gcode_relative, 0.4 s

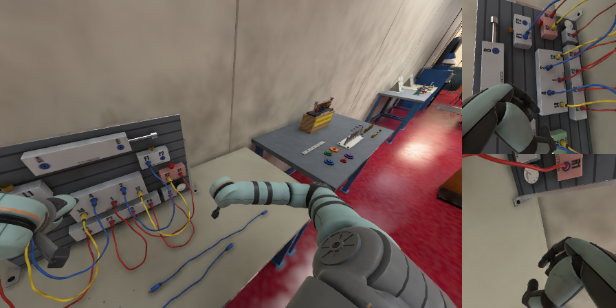R 445 -339 133, -4 -57 -82, 100 -7 0, 13, tips 14 22 91, 14 57 92, 6 37 62. L 490 127 293, 33 46 -82, -82 58 0, 13, tips 14 -21 90, 14 -57 92, 6 -37 62. Base. Head -38 31. Camera 106 -52 638, 64 -52 -57, -61 -79 5

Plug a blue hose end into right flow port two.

T1 G91 G1 X0.2 Y-2.1 Z-0.9 A0.0 B0.0 C0.0 S12.6
T2 G91 G1 X0.0 Y-2.0 Z0.2
M100 (base) -10.5 -96.5 0.0
